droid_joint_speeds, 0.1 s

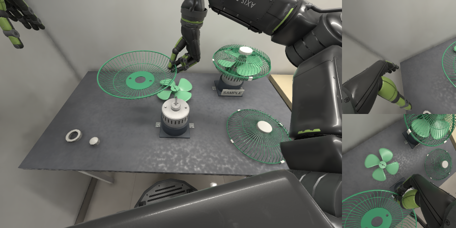R joints 108 36 -84 91 -72 101 -34, 478 -107 231, -2 68 -73, 3 -73 -68, 0, tips 15 41 124, 24 50 126, 6 52 124, -10 42 56, -22 42 51. L joints 112 47 -70 87 79 -98 38, 526 264 351, 0 0 -100, -100 0 0, 96, tips 15 12 123, 21 -106 124, 4 -106 125, -13 -107 122, -28 -104 102. Torso joints 281. Base. Camera 95 -16 481, 58 -13 -80, -22 -98 0

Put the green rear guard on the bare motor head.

[0.03, 0.62, 0.15, 0.41, 0.15, 0.22, -0.39, 1.00, 0.000, 0.000, 0.000, 0.000, 0.000, 0.000, 0.000, 0.000, 0.000, 0.000, 0.000, 0.000, 0.000, 0.000, 0.000, 0.00, 0.00, 0.00, 0.00, 0.00, 0.00, 0.00, 0.00, 0.000, 0.000, 0.000, 0.000, 0.000, 0.000, 0.000, 0.000, 0.000, 0.000, 0.000, 0.000, 0.000, 0.000, 0.000, 0.000, 0.000, 0.000, 0.00]
